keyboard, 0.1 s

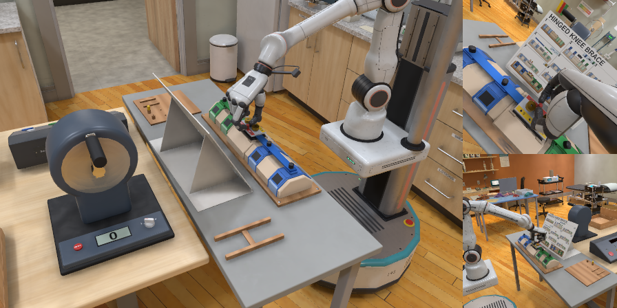R 66 732 1163, -1 100 -4, -75 -4 -66, 5, tips 25 48 154, 26 84 157, 9 64 89, -13 60 79, -32 59 72. Base. Camera 825, 1 59 81, 100 -2 0

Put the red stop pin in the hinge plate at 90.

> a6 r9 w6 e1 z3 middle 0 -1 2 ring -1 -1 1 little 1 0 1
